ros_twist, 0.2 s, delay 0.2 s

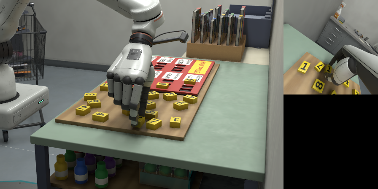R 675 -248 902, 0 -3 -100, -4 -100 3, 17, tips 22 39 177, 22 94 178, 9 61 101, -14 57 90, -30 56 81. Base. Camera 949 -1244 1319, -24 91 -33, 96 26 2

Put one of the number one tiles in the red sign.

twist: {linear: {x: -0.023, y: 0.064, z: 0.067}, angular: {x: 0.00, y: 0.00, z: 0.24}}
gripper: {position: 0.003}
thumb: {thumb_x: 0.000, thumb_y: 0.000, thumb_z: 0.000}
index: {index_x: 0.000, index_y: 0.000, index_z: 0.000}
middle: {middle_x: 0.000, middle_y: 0.002, middle_z: -0.013}
ring: {ring_x: 0.000, ring_y: 0.005, ring_z: -0.012}
little: {little_x: -0.004, little_y: 0.002, little_z: -0.014}
cmd_vel: {linear: {x: 0.000, y: 0.000}, angular: {z: 0.00}}
